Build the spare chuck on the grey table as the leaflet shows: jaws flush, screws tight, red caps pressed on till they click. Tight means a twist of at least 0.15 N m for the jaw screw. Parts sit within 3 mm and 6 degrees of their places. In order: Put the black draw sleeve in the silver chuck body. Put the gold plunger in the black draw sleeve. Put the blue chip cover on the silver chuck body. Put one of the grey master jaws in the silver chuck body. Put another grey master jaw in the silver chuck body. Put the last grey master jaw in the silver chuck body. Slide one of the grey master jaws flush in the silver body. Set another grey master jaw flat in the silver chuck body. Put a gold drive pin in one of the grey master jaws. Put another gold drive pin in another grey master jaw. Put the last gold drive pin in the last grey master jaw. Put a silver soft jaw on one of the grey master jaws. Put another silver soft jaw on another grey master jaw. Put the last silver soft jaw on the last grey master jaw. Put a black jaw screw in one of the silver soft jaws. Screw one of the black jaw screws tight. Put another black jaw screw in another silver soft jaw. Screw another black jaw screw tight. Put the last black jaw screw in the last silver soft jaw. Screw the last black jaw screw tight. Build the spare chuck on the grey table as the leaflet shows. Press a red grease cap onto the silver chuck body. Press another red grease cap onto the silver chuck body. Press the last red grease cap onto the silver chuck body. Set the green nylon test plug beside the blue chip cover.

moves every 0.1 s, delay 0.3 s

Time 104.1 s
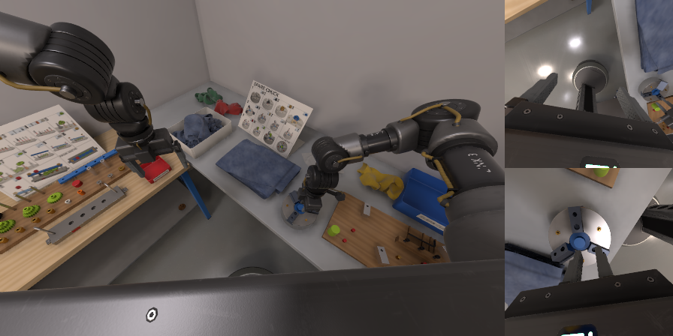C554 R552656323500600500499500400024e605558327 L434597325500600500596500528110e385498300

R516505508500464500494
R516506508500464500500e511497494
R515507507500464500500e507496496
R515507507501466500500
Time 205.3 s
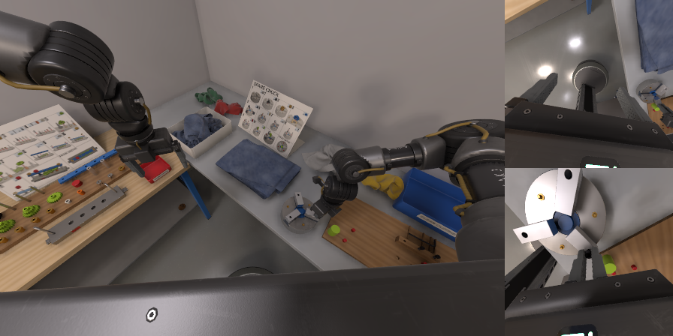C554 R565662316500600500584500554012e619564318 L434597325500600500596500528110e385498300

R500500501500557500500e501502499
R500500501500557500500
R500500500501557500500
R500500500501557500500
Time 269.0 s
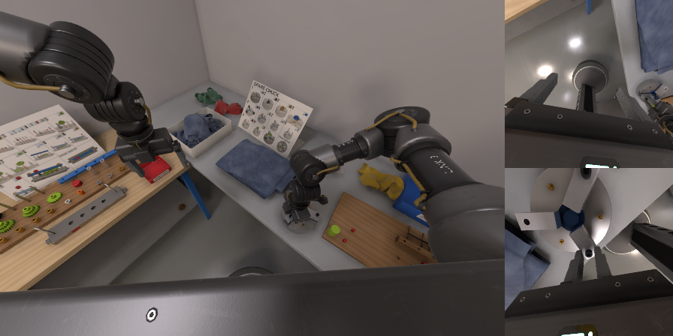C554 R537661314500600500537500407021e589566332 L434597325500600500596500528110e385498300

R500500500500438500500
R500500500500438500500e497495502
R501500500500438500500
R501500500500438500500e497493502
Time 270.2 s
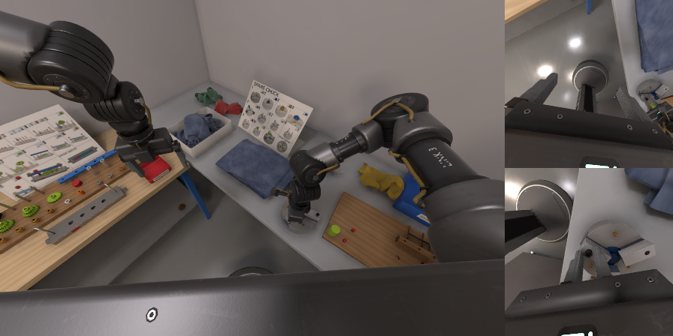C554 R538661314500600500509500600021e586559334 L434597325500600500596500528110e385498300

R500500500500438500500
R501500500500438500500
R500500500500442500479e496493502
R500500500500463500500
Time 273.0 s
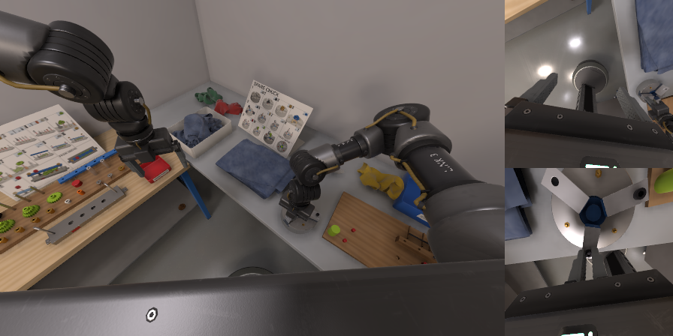C554 R537661315500600500574500432012e589564332 L434597325500600500596500528110e385498300

R500500500500562500500
R500500499500563500500e502503499
R500500499500563500500
R500500499500562500500
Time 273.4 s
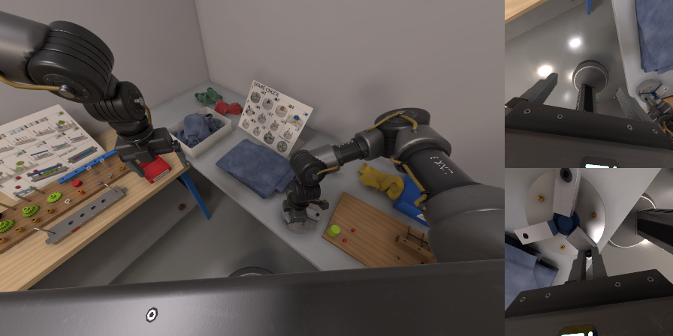C554 R537661315500600500494500400012e590567331 L434597325500600500596500528110e385498300

R500500499500558500500
R500500499500537500500
R500500500500515500500
hold
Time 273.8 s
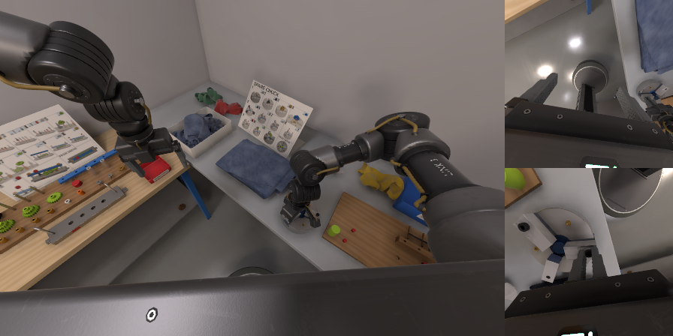C554 R537661314500600500419500442012e591569330 L434597325500600500596500528110e385498300

hold
R500500500500500500510
R500500500500496500509
R500500499500475500500
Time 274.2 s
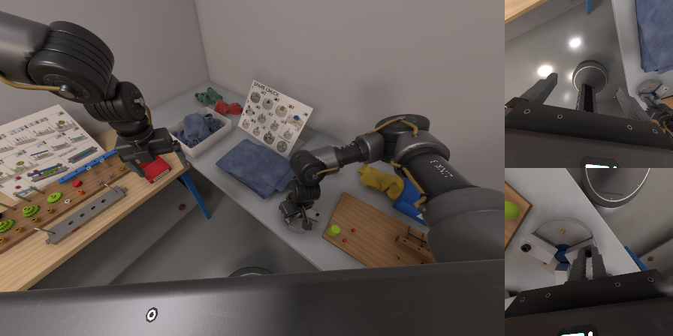C554 R537662315500600500407500462012e591570330 L434597325500600500596500528110e385498300

R500499499500453500500e497495502
R500499500500441500500
R500500500500438500500e497492503
R500500500500438500500
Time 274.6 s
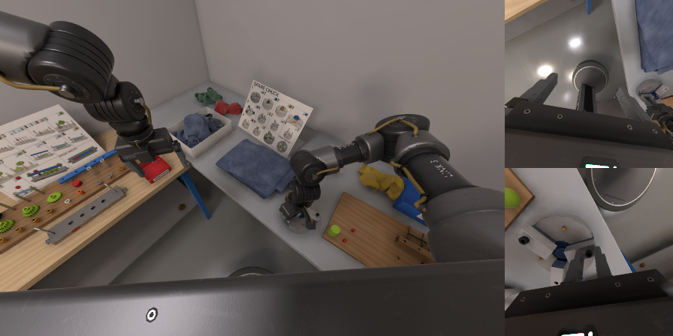C554 R537662314500600500419500442021e591570330 L434597325500600500596500528110e385498300

R500500500500438500500
R500500500500438500500
R500500500500438500500e498495502
R500500500500437500500
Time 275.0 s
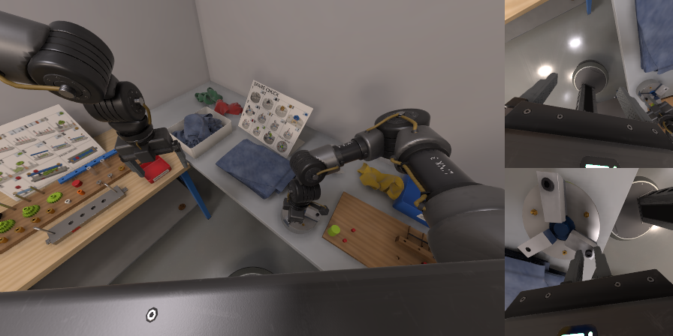C554 R537661314500600500493500400021e590567331 L434597325500600500596500528110e385498300

R500500499500437500500
R500499500500437500500e497494502
R500499500500438500500
R500500500500438500500e496492503
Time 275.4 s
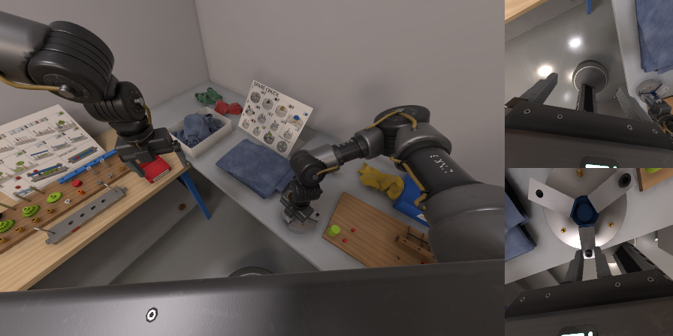C554 R537661314500600500581500441021e589565332 L434597325500600500596500528110e385498300

R501500500500438500500
R501500500500438500500
R500500500500437500500
R500500500500438500500e496494502
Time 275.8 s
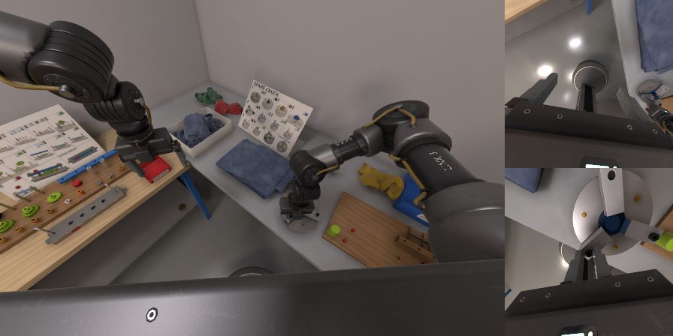C554 R538661314500600500599500514021e588563333 L434597325500600500596500528110e385498300

R500500500500437500500
R499500500500438500500
R500500500500438500500e497493502
R500499500500438500500
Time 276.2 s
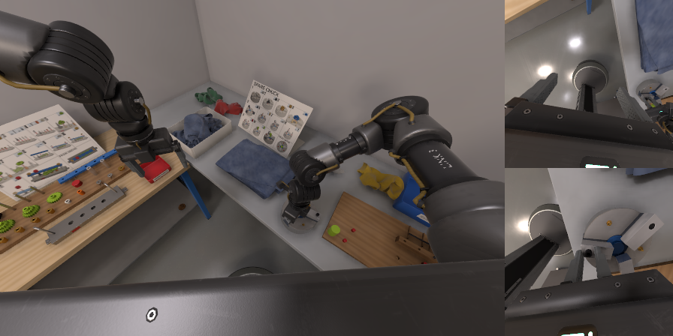C554 R537661314500600500551500586021e586561333 L434597325500600500596500528110e385498300

R500499500499438500500
R500500500499438500500
R500500500500438500500e495493502
R500500499500438500500
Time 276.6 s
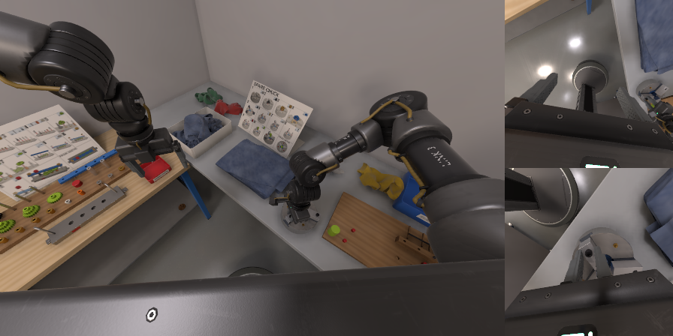C554 R537662314500600500455500589021e584558334 L434597325500600500596500528110e385498300

R500500499500442500479
R501500500500462500500
hold
R500500500500498500500
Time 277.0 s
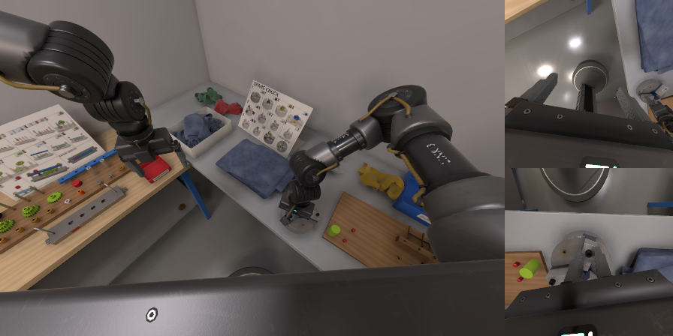C554 R537661314500600500406500533021e583556335 L434597325500600500596500528110e385498300

R500500500500504500500
R500500500500525500500
R500500500500548500500e503502500
R500500500500560500500
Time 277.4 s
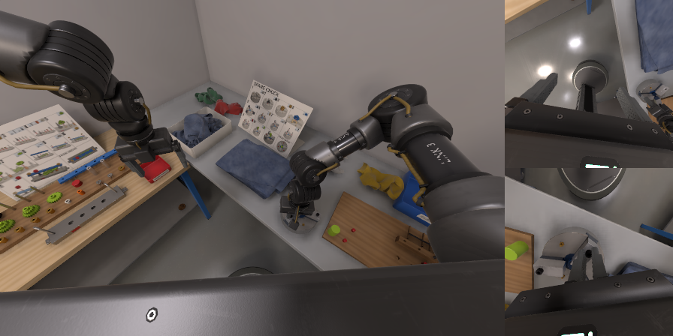C554 R537661314500600500401500510012e583555335 L434597325500600500596500528110e385498300

R500500500500562500500
R501500500500561500500
R501500500500562500500e503505498
R500500500500562500500
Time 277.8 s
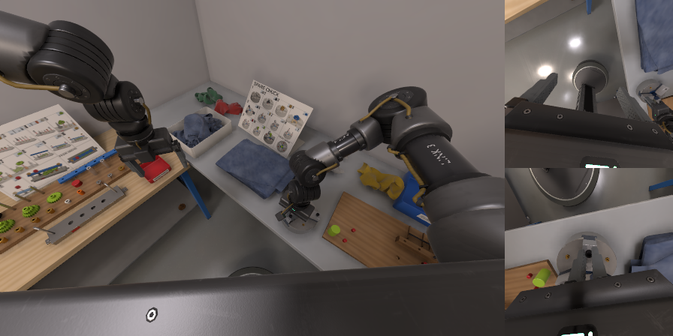C554 R537661314500600500428500570012e583556335 L434597325500600500596500528110e385497300

R500500500500562500500
R500500499501562500500e504505499
R500500499501563500500
R500500499500562500500
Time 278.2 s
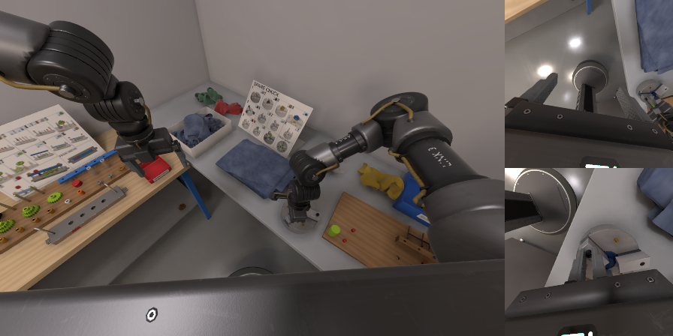C554 R537662315500600500509500600012e585559334 L434597325500600500596500528110e385498300

R500500500500562500500e504504499
R500500500500562500500
R500500499500562500500
R500500499500562500500
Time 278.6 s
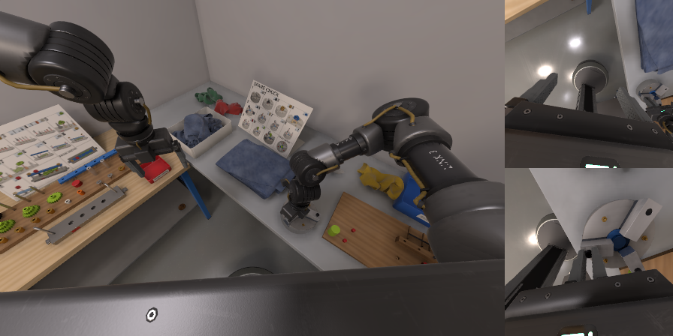C554 R538662314500600500583500556012e587562333 L434597325500600500596500528110e385498300

R500500499500563500500e502504499
R500500500500563500500
R500500500500563500500
R500500500500562500500
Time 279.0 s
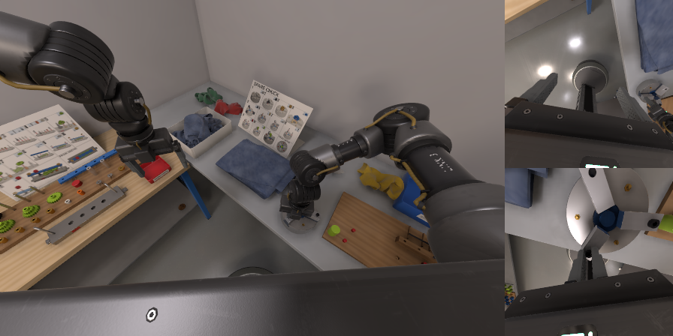C554 R538662314500600500596500471012e588564332 L434597325500600500596500528110e385498300

R500500500500562500500e500502499
R500500499500563500500
R500500500500562500500
R500500500500561500500
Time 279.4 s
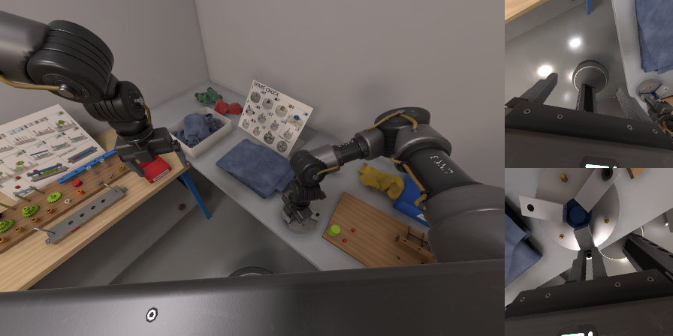C554 R538662314500600500537500407012e590566331 L434597325500600500596500528110e385497300

R500500500500562500500
R500500500500562500500e502505498
R500500500500558500500
R500500500500537500500
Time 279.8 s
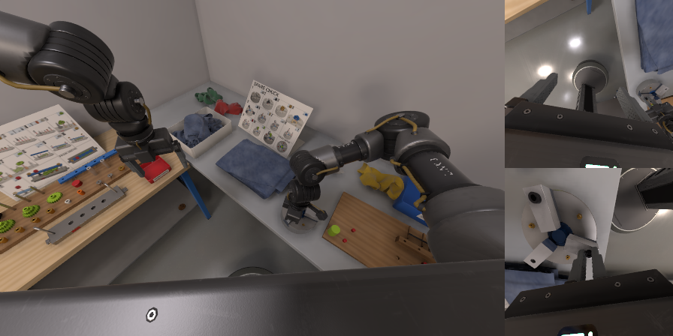C554 R538662314500600500451500413012e590568331 L434597325500600500596500528110e385498300

R500500500500515500500
hold
hold
R500500500500500500510
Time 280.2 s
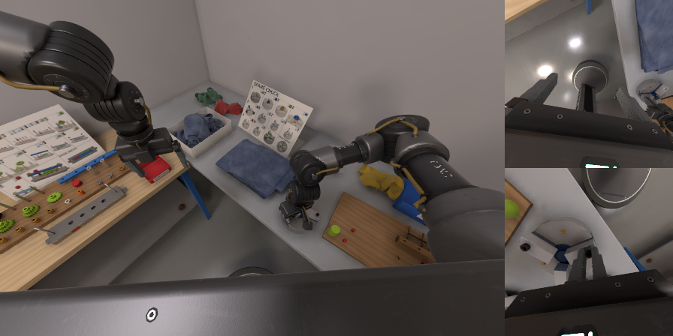C554 R538662314500600500408500462012e591570330 L434597325500600500596500528110e385498300

R500500500501496500509
R500500500500475500500e499495502
R500499500500452500500
R500499500500440500500
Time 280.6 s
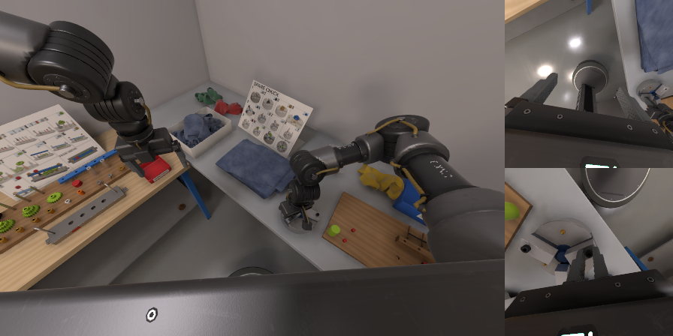C554 R537662314500600500407500462022e591570330 L434597325500600500596500528110e385498300

R500500499500439500500
R500500500500437500500e498495502
R500500500500437500500
R500500500500438500500e497492503
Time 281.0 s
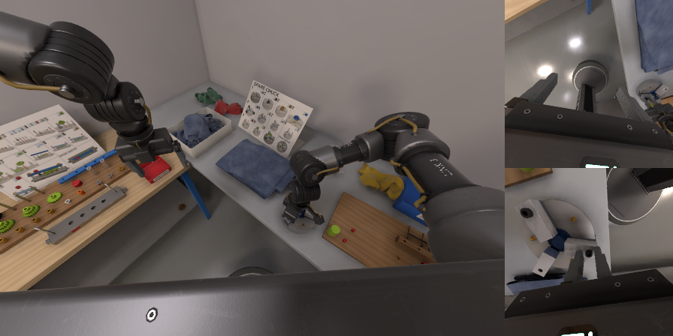C554 R537662314500600500450500413021e591569331 L434597325500600500596500528110e385498300

R500500500500438500500
R500500500500438500500
R500500500500438500500
R500499500500438500500e496494502
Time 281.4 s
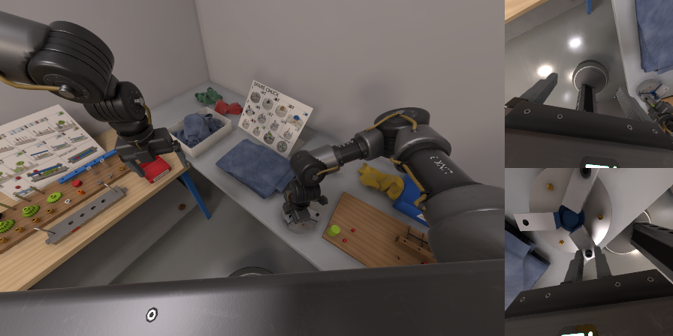C554 R538662315500600500537500407021e590566331 L434597325500600500596500528110e385498300

R500499500500437500500
R500500500500437500500
R501500499500438500500e496493502
R500500500500438500500
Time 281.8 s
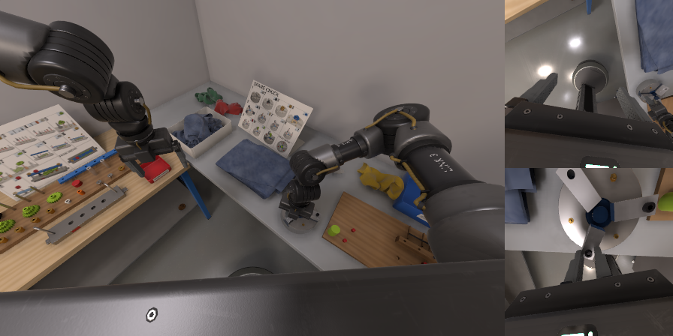C554 R537662314500600500595500470021e589564332 L434597325500600500596500528110e385498300

R500500500500438500500
R500500500500438500500
R500500500500438500500e497494502
R500500500500437500500
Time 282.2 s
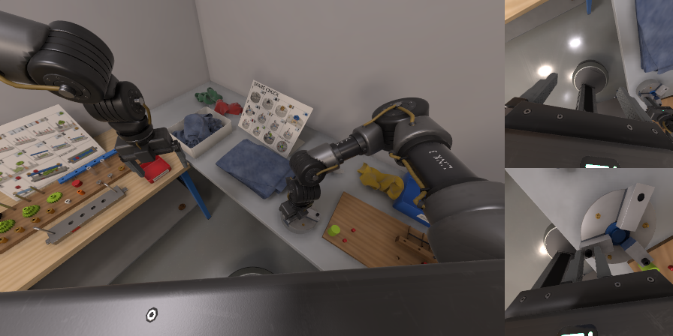C554 R537662314500600500583500555021e587562333 L434597325500600500596500528110e385498300

R500500500500437500500
R500499500500438500500e497493502
R500499500500438500500
R500500500499438500500
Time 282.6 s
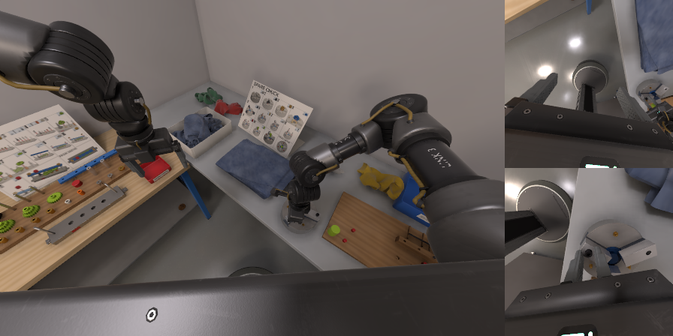C554 R537662314500600500498500600021e585560334 L434597325500600500596500528110e385498300

R500500500499438500500e497493502
R501500500500439500500
R500500499500442500479
R500500499500462500500
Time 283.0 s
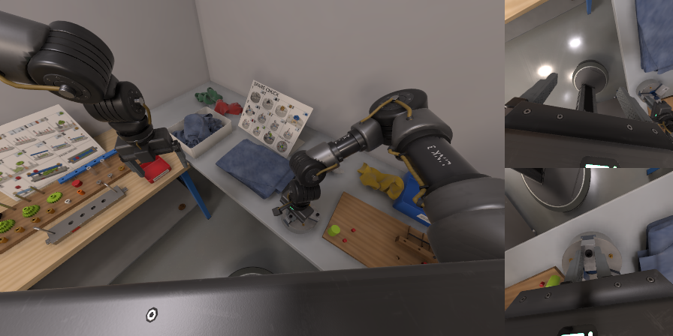C554 R537662315500600500428500569021e584557334 L434597325500600500596500528110e385498300

R500500500500485500500
hold
R500500500500504500500
R500500500500525500500
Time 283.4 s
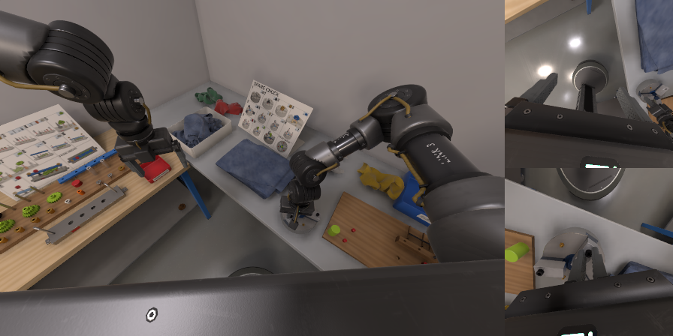C554 R538662314500600500401500510012e583555335 L434597325500600500596500528110e385497300

R500500500500548500500e502501500
R500500500500560500500
R500500500500562500500
R500500500500563500500
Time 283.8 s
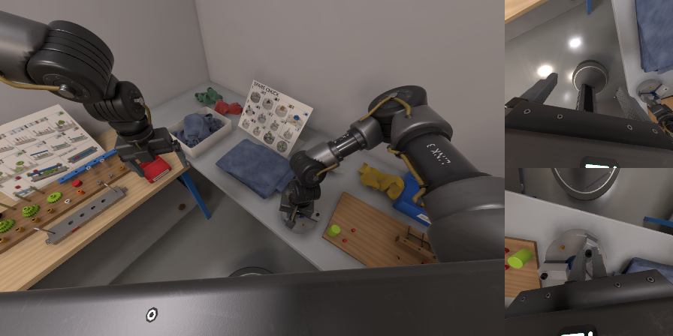C554 R537662314500600500405500532012e583556335 L434597325500600500596500528110e385497300

R500500500500562500500
R500500500500563500500e504504499
R500500500501562500500
R500500500501562500500
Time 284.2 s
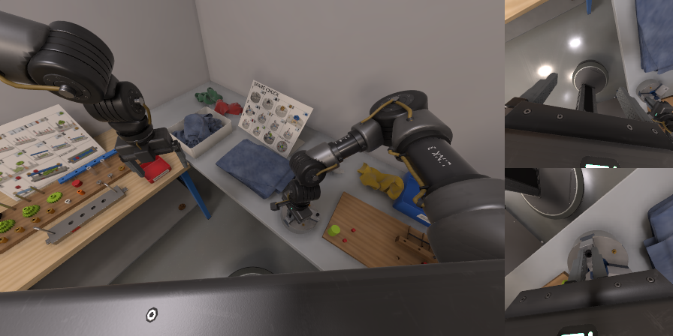C554 R537662314500600500476500597012e585559334 L434597325500600500596500528110e385498300

R500500500500562500500
R500500500500563500500e503504499
R500500500500562500500
R500500499500562500500
